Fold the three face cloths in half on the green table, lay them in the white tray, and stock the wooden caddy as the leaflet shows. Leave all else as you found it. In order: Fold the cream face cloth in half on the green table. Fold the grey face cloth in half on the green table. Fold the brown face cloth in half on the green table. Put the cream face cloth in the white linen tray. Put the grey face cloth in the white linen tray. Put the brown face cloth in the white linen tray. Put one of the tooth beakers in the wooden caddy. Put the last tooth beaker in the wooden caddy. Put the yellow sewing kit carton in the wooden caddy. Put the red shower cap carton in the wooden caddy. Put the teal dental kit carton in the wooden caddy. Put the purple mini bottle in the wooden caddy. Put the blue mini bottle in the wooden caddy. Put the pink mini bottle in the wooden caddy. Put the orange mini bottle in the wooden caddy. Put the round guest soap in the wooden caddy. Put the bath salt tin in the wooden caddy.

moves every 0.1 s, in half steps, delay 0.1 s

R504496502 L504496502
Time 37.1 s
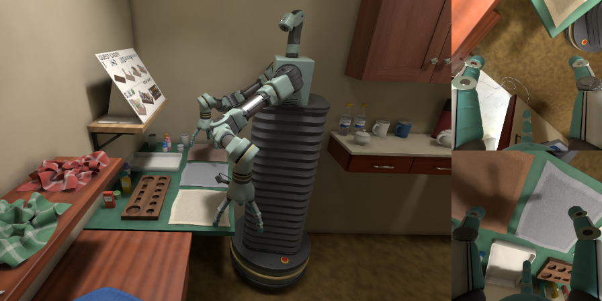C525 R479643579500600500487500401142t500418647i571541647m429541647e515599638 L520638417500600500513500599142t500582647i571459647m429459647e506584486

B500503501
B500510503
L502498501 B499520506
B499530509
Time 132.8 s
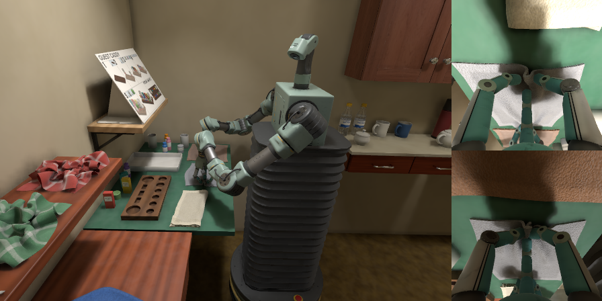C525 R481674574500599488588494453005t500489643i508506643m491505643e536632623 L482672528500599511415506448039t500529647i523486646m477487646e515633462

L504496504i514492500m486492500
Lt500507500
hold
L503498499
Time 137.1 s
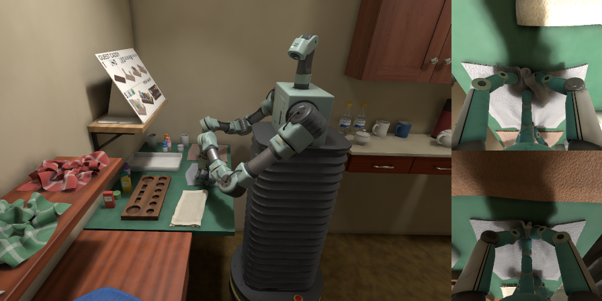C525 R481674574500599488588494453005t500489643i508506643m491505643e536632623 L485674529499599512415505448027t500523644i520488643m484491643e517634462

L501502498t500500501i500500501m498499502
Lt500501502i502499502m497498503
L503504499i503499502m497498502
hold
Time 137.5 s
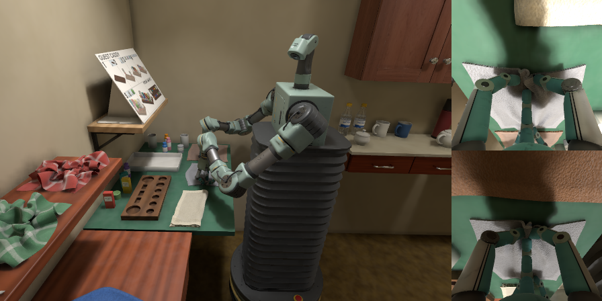C525 R482674574500599488588494453005t500489643i508506643m491505643e536632623 L485674529499599512415505448025t500521644i517489644m483490645e517635462

L503506499m498499501
Li504499502m498499501
Lt500503502m498499501
Lt500505502i505498503m497498501
L503504499t500507502i506498503m495497501
Li507497503m495497501
Lt500508502i508496503
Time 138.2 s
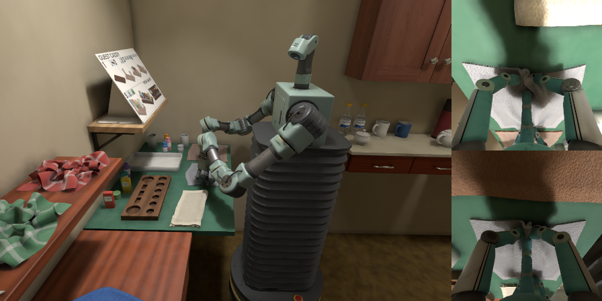C525 R482674574500599488588494453005t500489643i508506643m491505643e536632623 L485674529499599512415505448029t500522645i518489644m478487646e517635462

Lt500508502i509496503
L502506496t500507503i508496504m500501500
Lt500507503i509495504m501501500
L501506494t500502501i502499502m503502499
Lt500495499i494504498m511506496
Lt500490496i488507494m516509492
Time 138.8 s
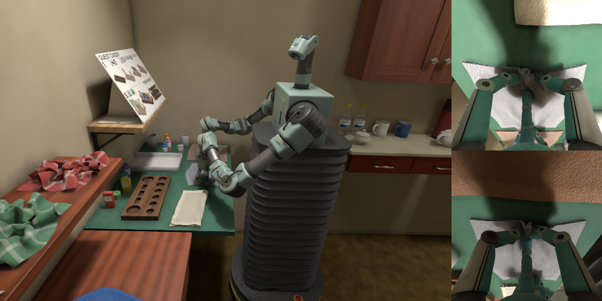C525 R482674574500599488588494453005t500489643i508506643m491505643e536632623 L485674529499599512415505448030t500523645i518489645m478488646e517635462

Li488508495m514508494
Lt500489496i487509494m512507494
L503502499t500493498i492505497m507504497
L503504499t500494499i494504497m505503498
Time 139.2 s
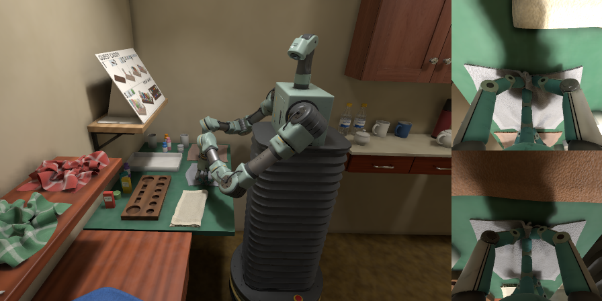C525 R481674574500599488588494453005t500489643i508506643m491506643e536632623 L484674528498599512415505448010t500516643i510494642m490494642e517635462

Lt500496500i496503499m503501500
Lt500498500i498501500m501500501
L504506500t500500501i500501501m499499502
hold
L504506497
Lt500497499i496503499m503502499
Lt500494498i493505497m506504497
L502506496t500489495i487509492m513508492
Lt500486493i484510489m515509490
Lt500483491i480513485m519511486
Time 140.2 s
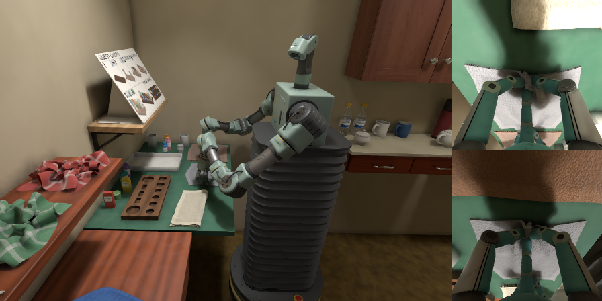C525 R481674574500599488588494453005t500489643i508506643m491506643e536632623 L484674528498599512415505448009t500515644i509494643m490494643e517635461

L503506495t500482491i479513485m520512486
hold
Lm520512486
L503506495i479514484m521512485
Lt500483490
L501506494
hold
L501508494
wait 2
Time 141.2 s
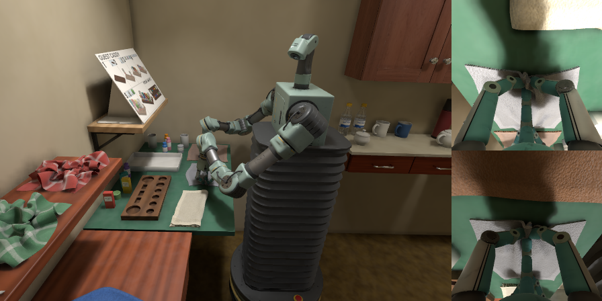C525 R482674574500599487588494453005t500489643i508506643m491506643e536632623 L484674528499599513415505448007t500513644i508493643m491494643e517635461

L501506494
Rm521488485
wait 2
R504490502 L500494496497500501500
R504476500504502502500 L499478497495500502500
R504454496506502505500 L497456501493502505500
R504434491508502511500 L496434504493502510500
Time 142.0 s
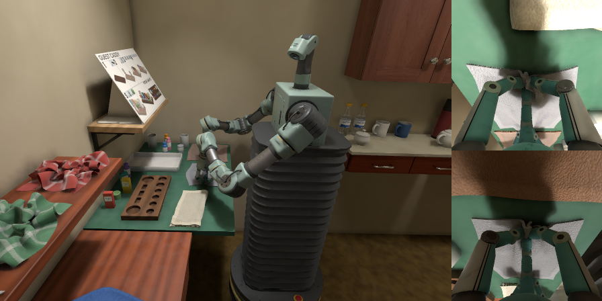C525 R482673574500599488588495452005t500489644i508506643m491505643e535631624 L484673528498599511415504448007t500513644i508494643m491494643e516634461

R504422491507502517500i479486484 L497422505494500517500
R504418493506502523500t500517490e485466521 L499420502497500523500e463454497
R502418496504502529500e490472520 L500420500497498528500m520512485e467456495
R499418497504502531500e491474518 L500420500498500530500
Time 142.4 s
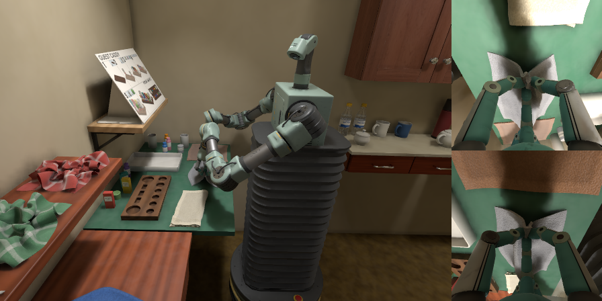C525 R482659573487599493587508451005t500489644i508506643m491505643e532623629 L482659529486599508415492448006t500513644i508494643m491495643e508624460

R499420497504502531500e489472517 L498420499498498530500e454432490
R497424496504502531500 L498424499498500530500e454424490
R490436497501500534500 L490434497501498534500t500482490e465442489
R479450496497500537500 L481450497502500537500e487476494
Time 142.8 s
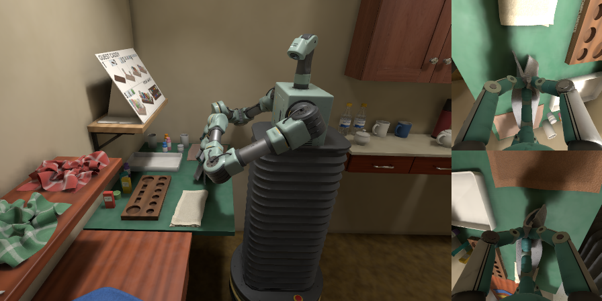C525 R481647573471596495584523451005t500489644i508506643m491505643e530620631 L481648529470595507417478448006t500514644i508494643m491495643e502616459

R472466497495500540500 L472464497504500540500e507512495
R466472496494500544500 L466474496508500542500
R462480496494500544500 L463480497510500543500
R456484498494500544500 L457484496510500543500
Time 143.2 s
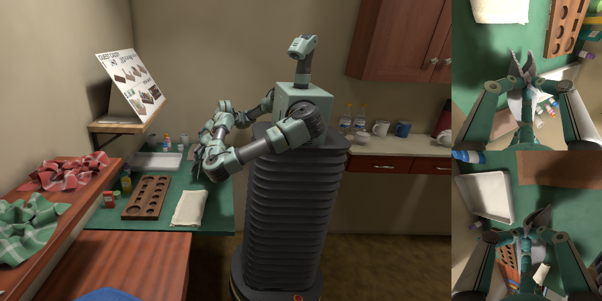C525 R474641573447584492575543450005t500488644i508505643m491504643e536627629 L475641529446584510426459447006t500514645i508495643m491495643e503616457

R447488498494500544500 L448488496508500542500
R439492501495500542500 L437492495508500542500t500481489e518526478
R431496499495500542500 L430498496507500539500e512512472
R429500498495500540500 L430498496507500539500
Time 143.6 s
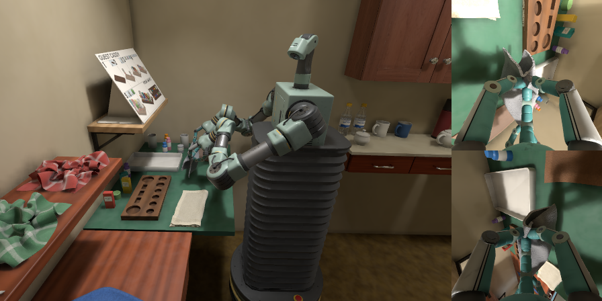C525 R465639573430571489565556448005t500488644i508505642m491504643e543634625 L465640529430570513436447445006t500514645i508495642m491496643e505620455

R439500496496500534500 L439498496505500534500
R453500499495500527500 L454498497506500528500
R474506498497500519500 L472506497504502518500
R487514498497500514500i479488485 L488514496504500513500i479512485
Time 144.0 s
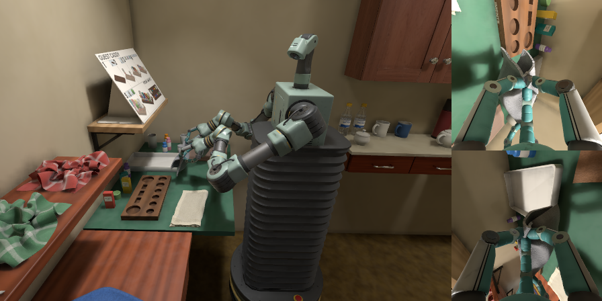C525 R454640573418555487553566447005t500488644i508505642m491504643e548639623 L454640529418555516447437443006t500514645i508495642m491496643e506620450

R496526498498500513500e532522489 L497528496503500513500
R501536498497500514500e541526489 L502538496504500515500
R507542499497500514500e547526490 L506542496504500515500
R513542500497500514500e549520496 L513540497502500514500
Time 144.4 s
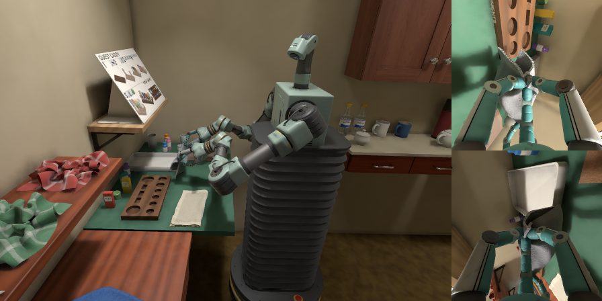C525 R453644573414550487548569446005t500488645i508505642m491504643e552641622 L454645528415549517451435442006t500514645i508495642m491496643e507622449

R523536498498500513500t500519489e551516497 L523536498501500512500
R530532499499502511500 L530534499502500510500
R535532497500500509500m522489484 L534532499503500508500
R537530498498500508500 L537532498503500508500
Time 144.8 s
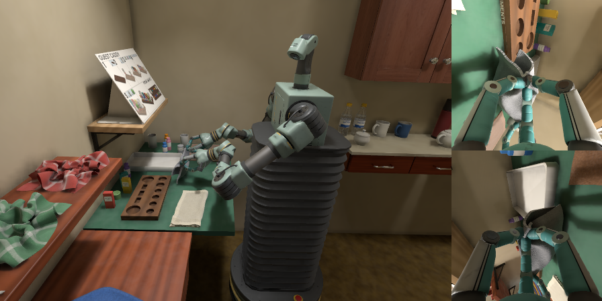C525 R457652573411543487543572445005t500488645i508505642m491504643e564645621 L458652529411543517456432441006t500514645i508495642m491496643e512627448

R538532499498500508500 L537532498501500507500
R538530501498500508500 L538532499501500507500
R538530499499500506500 L537530498501500507500
R537530498499500506500 L538530499502500505500
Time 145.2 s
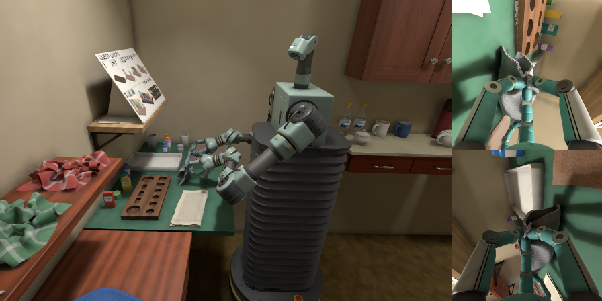C525 R463657573409539486540573444005t500488645i508505642m491504643e573647621 L464658529410539518459431441006t500514645i508495642m491496643e517632448

R538528499 L539528497502500505500
R540526500500500504500 L541526498
R542522501 L541524498e521520502
R541522498 L540522500e519518503
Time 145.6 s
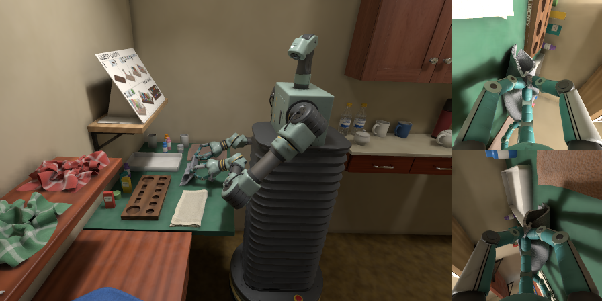C525 R469662573408537486539573444005t500488645i508505642m491504643e580647620 L469662528409537518460430440006t500514645i508495642m491496643e520636448

R536518500 L536518500e516514504
R528514498 L530514499
R518506500
L510502498
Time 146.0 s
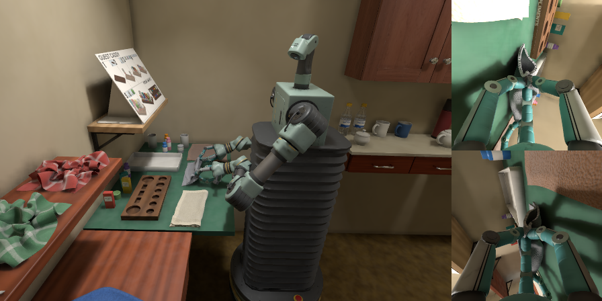C525 R474665573408537486538574444005t500488645i508505642m491504643e587647620 L475665529409537518460430440006t500514645i508495642m491496643e523639448

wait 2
L501498498
hold
Rt500517490i481488487m520490486 Lt500482490i481511487m519510487
R504496497501500498500t500505495i493495495m508497494 L504496497t500493495i493504495m507503495
Rt500489500i511506502m491507501 L505496498501500498500t500509500i510494502m490493502
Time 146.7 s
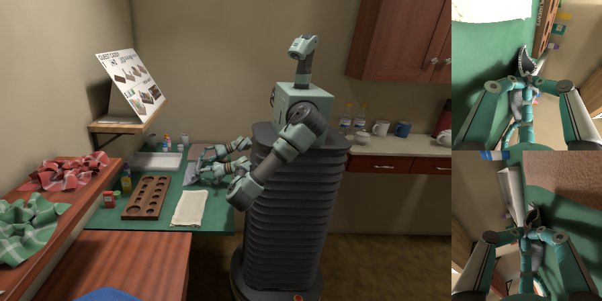C525 R475665573408537486538574444005t500488645i508505642m491504643e588647619 L475666529409537518460431440006t500515645i508495642m491496643e524639448

R505496498499500497500t500481502i520511504m482512503 Lt500517501i519489504m481488503
R505498498499502497500t500480502i522513504m480514504 L505496498499500497500t500518502i521488504m479487504
R507498499500502496500t500488502i514508503m487508503 L505496498499500497500t500511502i515492503m486492503
Rt500496500i505503501 L507494499500500496500t500503501i506497501m495497501
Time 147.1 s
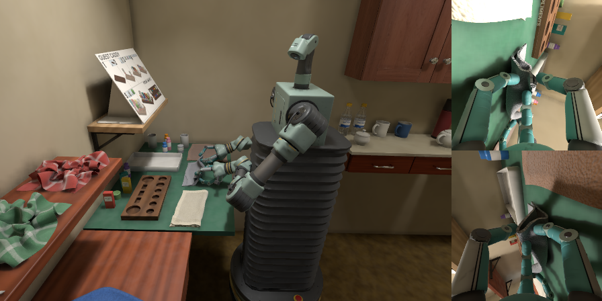C525 R475665573409538486539573444038t500471646i523513646m477513646e588647620 L476666529409538518459431440039t500529646i523487646m477487645e524639448

R506496496500500496500 Li501500500
R505496498t500501500 L507496499500500496500i499501500
R505494498500500496500
R507496499500500496500 L507496499500500496500
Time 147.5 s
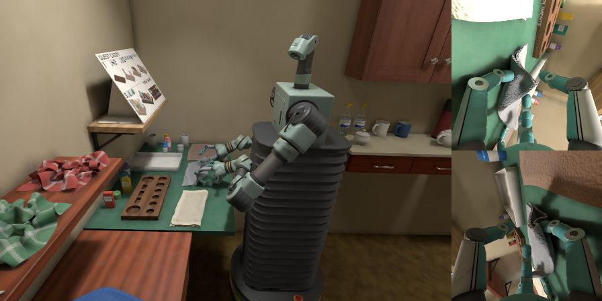C525 R476665573410541486541572444049t500468646i528516647m472516647e587647620 L477665529410540518458432440049t500532647i528484646m472483646e525640448

R512496499502500492500 L512496499499500493500
R519498498503500486500 L518496500498500486500
R526498497504500479500 L527500500496500478500
R532498498505500473500 L531500500496500473500
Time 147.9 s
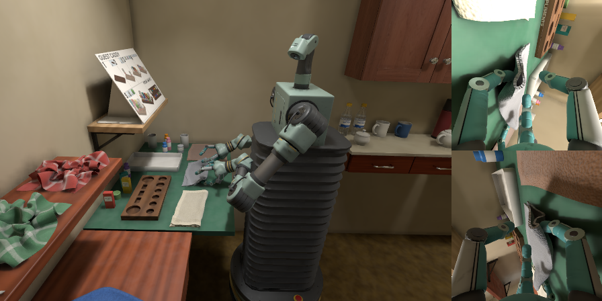C525 R478665573412546487545570444048t500468647i528516647m472516647e586646622 L479665529413545517454434441049t500532647i528484647m472483646e525640449

R535498497505498471500 L534500499495500470500
R532494498505500469500 L532494498495500470500
R525482499505500469500 L528482498494500472500
R519470498504500470500 L521470499494500472500
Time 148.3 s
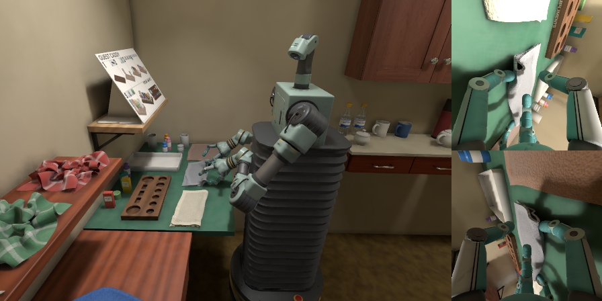C525 R483666573420558488555564446048t500468647i528516647m472516647e584645624 L483666529420558516444440442049t500532647i528484647m472483646e528642450

R513460500505500471500 L513458500494500472500
R512456499505500473500e428502491 L512456499494500472500e507510544
R510454498505500471500e421502487 L509454500494498472500e511512555
R510456498505500473500e421498487 L510456498495498475500
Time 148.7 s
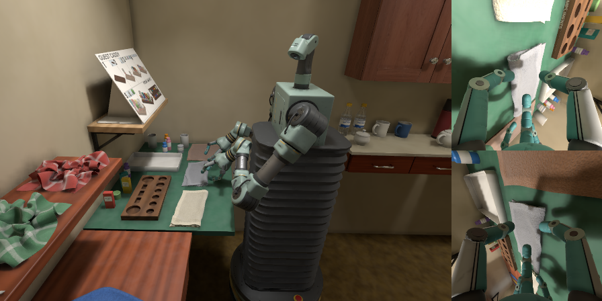C525 R486661573431572489565555447048t500468647i528516647m472516647e574644624 L486661529431571514435448445049t500532647i528484647m472483646e530645456

R508462497505498478500e428492491 L509462500497498479500
R507472499504500484500 L507472499498500486500
R505482498 L505484498
L504492497499500497500
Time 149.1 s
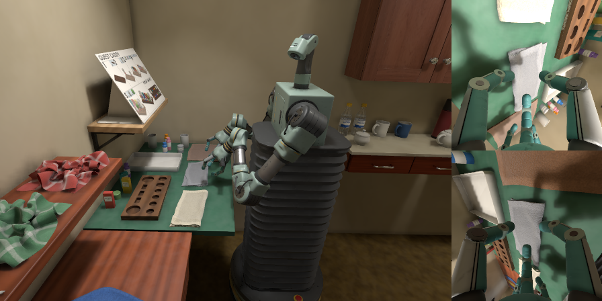C525 R487655573441580491572547449048t500468647i528516647m472516647e563644623 L488655529441580512429456445049t500532647i528484647m472483646e533647465

hold
hold
R501498498
B500500499
B500501493
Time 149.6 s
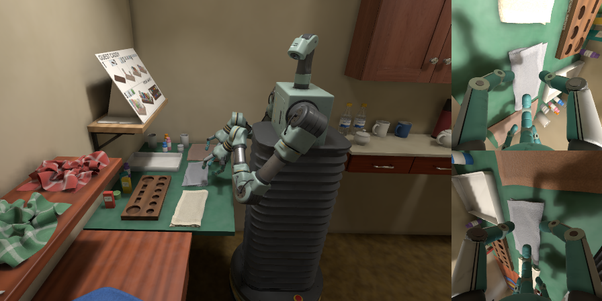C525 R487654573443581491573546448048t500468647i528516647m472516647e561643623 L488654529442581511428457445049t500532647i528484647m472483646e534648467

B501501483
B501502472
B502503463
B502504453
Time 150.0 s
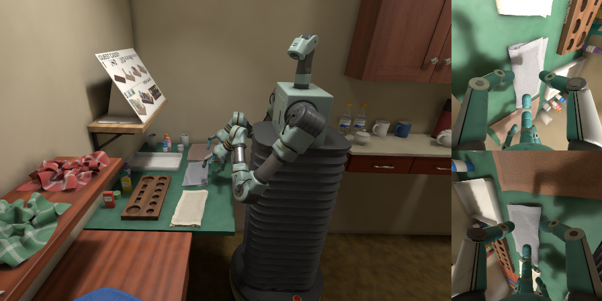C525 R490654578442581494570546445048t500468647i528516647m472516647e567643623 L488654534443581514425457449049t500532647i528484647m472483646e530647470

B502505444
B502505436
B503506430
B503506424
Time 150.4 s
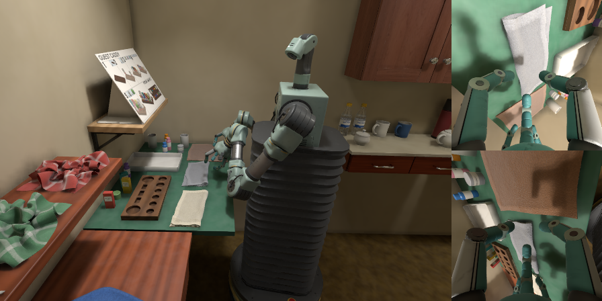C525 R498654590442581502562546436048t500468647i528516647m472516647e580643624 L491654546446581522419457460049t500532647i528484647m472483646e524647476

B503507419
B503507415
B504508413
B504507412
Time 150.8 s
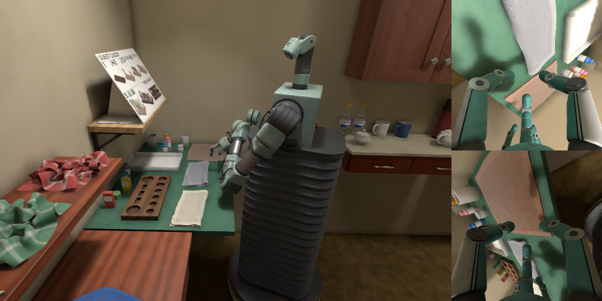C525 R518654607444581517543546422048t500468647i528516647m472516647e608643619 L499654567453581535412457481049t500532647i528484647m472483646e513647493

B504507413
B504507415
B503507418
B503506422
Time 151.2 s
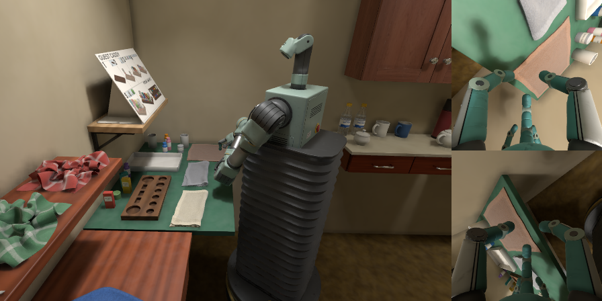C525 R539654619450581529524546414048t500468647i528516647m472516647e630643609 L512654584462581545410457503049t500532647i528484647m472483646e507647509

B503506427
B503506433
B502505441
B502504450
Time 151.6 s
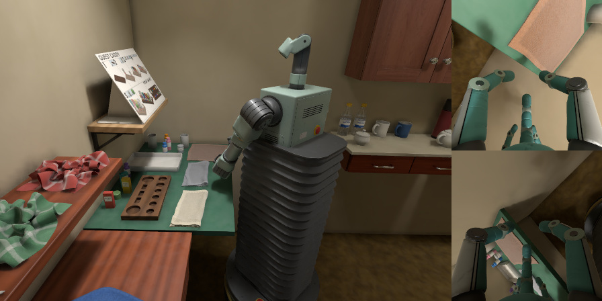C525 R559654625457581539506546411048t500468647i528516647m472516647e645643598 L525654596472581552412457521049t500532647i528484647m472483646e506647523

B502503459
B501503468
B501502478
B500501489
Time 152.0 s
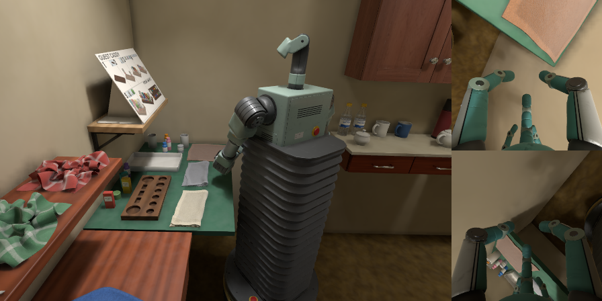C525 R571654626461581543496546411048t500468647i528516647m472516647e652643591 L534654602478581554415457530049t500532647i528484647m472483646e506647530

hold
hold
hold
R484496496496504500500t500494500i505503500m495503500 L481496502496504498500t500506500i505497500m495498500
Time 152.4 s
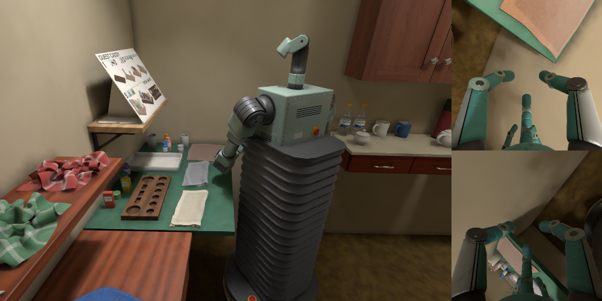C525 R572654626462581544495546411048t500468647i528516647m472516647e653643591 L535654602479581555416457531049t500532647i528484647m472483646e506647530

R464496495492508498500t500489500i509505500m491505500 L460496509492508498500t500511500i509494500m491495500
R437498493483512498500 L426496519487516495500i509495500
R415498491478516495500 L405498524480520495500
R404496490475518496500 L389498529479524494500
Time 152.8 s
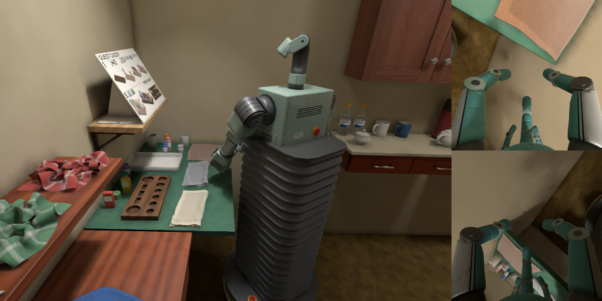C525 R566654626464584541491540409067t500458647i536520647m465521647e640645595 L527654604483584551417459538067t500542647i536479647m464479647e495643531

R400494490475520496500e384474565 L387496528477526493500
R403494489475520496500e402452578 L387496528479526494500
R404496490475520496500e412436586 L389494529479526494500e435450505
R405496488472520497500e411436574 L389494529479524494500e447452512
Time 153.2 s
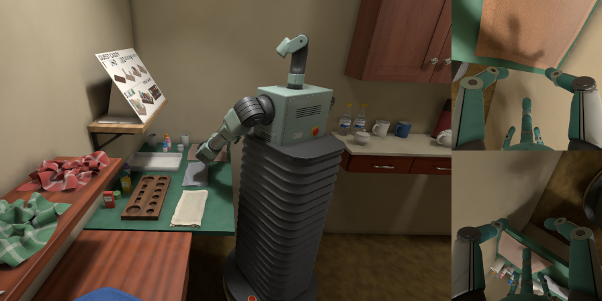C525 R551655625470590532483528406069t500457647i537521647m463521647e626642604 L511655609492590543422468553070t500543647i537479647m463479646e483635532

R404496490472520497500e406450549 L389496529477524493500e457452519
R404498490472520497500e399464523 L389498529476524495500e465448525
R400500490473520495500e393474504 L390502527476526495500e474448534
R398508489474520494500e386480490 L392508524476526495500
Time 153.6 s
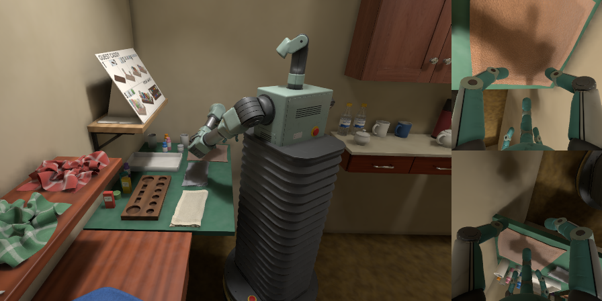C525 R534655623475595521472514405069t500457647i537521647m463521647e610632614 L492655614501595530429479568070t500543647i537479647m463479646e474627534

R394516489476520490500e381480478 L392516519474524494500
R394522489477520488500e381478469 L395522517472524493500
R395522490479520489500e381474465 L398524516472524493500
R411520491482518491500e399474465 L413522512476520495500
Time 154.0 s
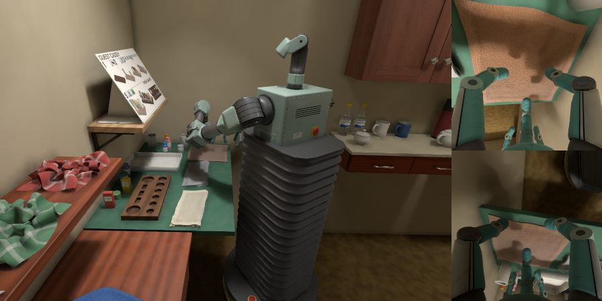C525 R514658621484598507459500409069t500457647i537521647m463521647e586627610 L471658618509599512441495581070t500543647i537479647m463479646e472615544

R432516493486514493500 L432516506481516497500
R461508494491510496500 L461508503489510499500
R484502496
L499498497
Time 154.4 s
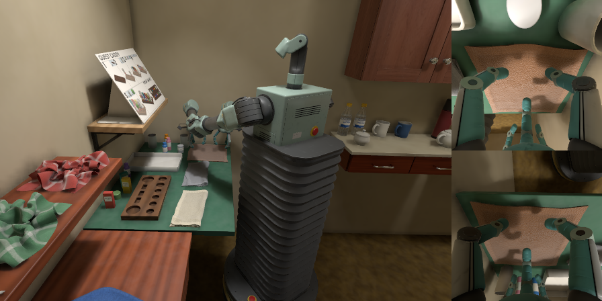C525 R503661620489599500453495412069t500457647i537521647m463521647e576624607 L460661619513599501448506585070t500543647i537479647m463479646e474607551

hold
hold
hold
hold
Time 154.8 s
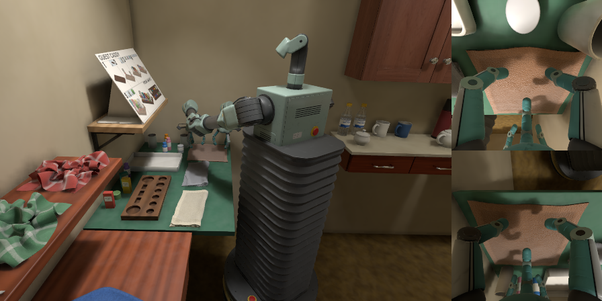C525 R502661620488599500452494413069t500457647i537521647m463521647e575624606 L459662619512599501449506586070t500543647i537479647m463479646e474607552

L506496496
R506496501
hold
L506494496
hold
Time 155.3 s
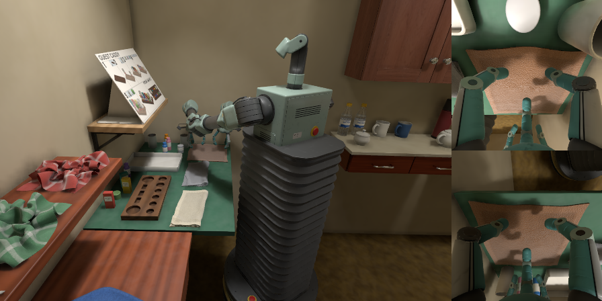C525 R503661620488599500452495413069t500457647i537521647m463521647e576624607 L460662619512599501449506586070t500543647i537479647m463479646e474607551

L504496496
hold
R502500496 L502500496
R501506498 L503504499
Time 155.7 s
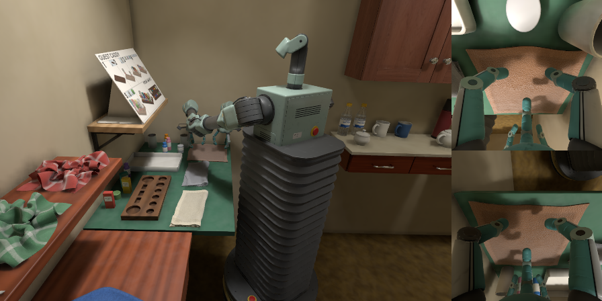C525 R503661620488599500452495413069t500457647i537521647m463521647e576624607 L460662619512599501449506586070t500543647i537479647m463479646e474607551

R499516497 L501514498
R498524499 L500524500
R499532497499502502500 L498532499499502502500
R497536496 L499536502
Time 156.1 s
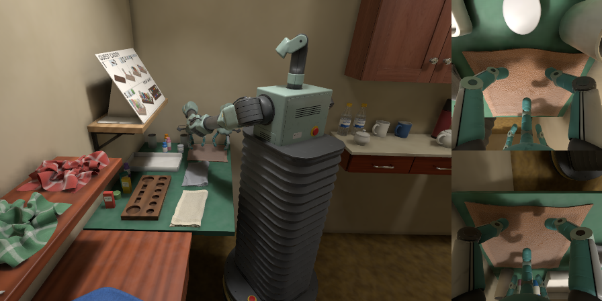C525 R502665620488599500452494413069t500457647i537521647m463521647e576625606 L459665620512599501449506586070t500543647i537479647m463479646e475607552

R499534497 L500532500
R498526499 L500526500500502500500
R500518500 L501516498
L502506496
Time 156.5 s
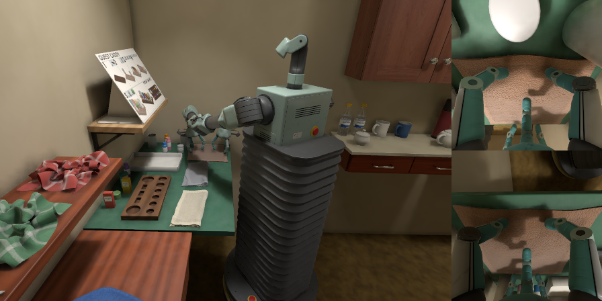C525 R501671620488599500451494413069t500457647i537521647m463521647e576627603 L458671620512599500450506586070t500543647i537479647m463479646e478606555

hold
L504496496
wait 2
R503498499 L504496496
R503502499 L504500496
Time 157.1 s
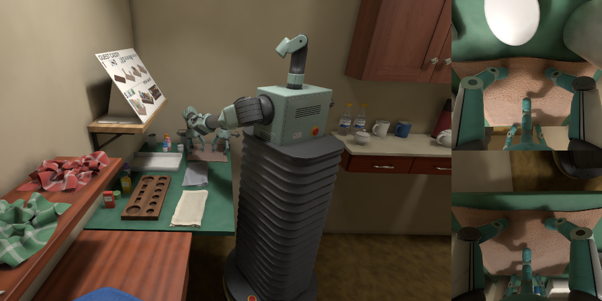C525 R501672620488599500451494413069t500457647i537521647m463521647e576627603 L458672621512599500450506587070t500543647i537479647m463479646e478606555

R501504498 L504504496
R502506496 L506506496
R502506496 L506506496
R502508496 L507508495
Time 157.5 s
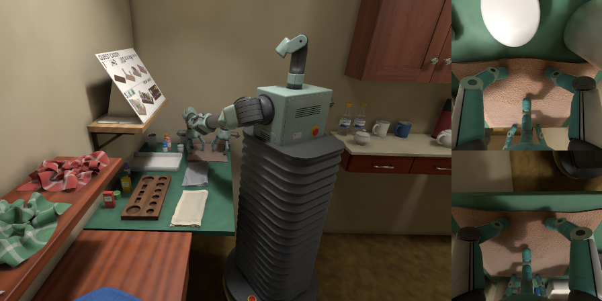C525 R501673620488599500451494413069t500457647i537521647m463521647e576627603 L458673621512599500450506587070t500543647i537479646m463479646e478606555

R501508498i501501500
R501508498
hold
R501504498i501502501
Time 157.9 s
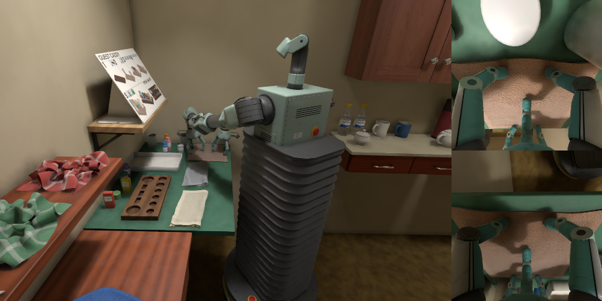C525 R501673620488599500451494413069t500457646i537521646m463521647e575627603 L459673621511599500450505587070t500543647i537479646m463479646e479606556

hold
Lt500500499
hold
Ri501502501 L505504494499500497500i499500501
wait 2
Ri501503502 Lt500500501
